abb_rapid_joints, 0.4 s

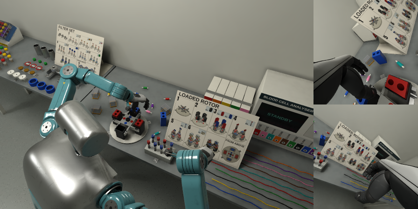R joints 140 77 -68 115 -81 109 -141, 399 -371 312, 0 0 -100, 100 0 0, 51, tips 15 14 124, 21 79 125, 4 80 125. L joints 128 40 -101 117 74 -72 71, 536 120 126, 0 0 -100, -98 17 0, 54, tips 15 -12 124, 21 -81 125, 4 -81 125. Torso joints 187. Base. Camera 2 -539 1092, 48 48 -74, 70 -71 0
T_ROB_R: MoveAbsJ [140.1,77.0,-68.0,114.7,-81.2,109.3,-140.9], vmax, fine, tool0;
T_ROB_R: g_MoveTo 50.7;
T_ROB_R: Set_thumb [15.0,14.0,124.3];
T_ROB_R: Set_index [21.3,79.3,125.0];
T_ROB_R: Set_middle [3.7,80.1,125.2];
T_ROB_L: MoveAbsJ [128.4,40.3,-101.3,117.2,73.6,-71.7,71.5], vmax, fine, tool0;
T_ROB_L: g_MoveTo 54.1;
T_ROB_L: Set_thumb [14.8,-12.3,124.3];
T_ROB_L: Set_index [21.1,-81.4,125.4];
T_ROB_L: Set_middle [3.6,-81.4,125.4];
Set_torso [186.6];
Set_base [0.0,0.0,0.0];

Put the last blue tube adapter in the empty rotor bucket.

T_ROB_R: MoveAbsJ [140.3,76.9,-67.9,114.6,-81.1,109.4,-140.9], vmax, fine, tool0;
T_ROB_R: g_MoveTo 50.6;
T_ROB_R: Set_thumb [15.1,13.9,124.3];
T_ROB_R: Set_index [21.6,79.6,125.0];
T_ROB_R: Set_middle [3.8,80.6,125.2];
T_ROB_L: MoveAbsJ [127.3,17.1,-103.7,95.3,74.5,-86.9,100.1], vmax, fine, tool0;
T_ROB_L: g_MoveTo 54.3;
T_ROB_L: Set_thumb [14.9,-13.0,124.3];
T_ROB_L: Set_middle [3.7,-81.5,125.3];
Set_torso [185.6];
Set_base [0.1,0.1,0.0];
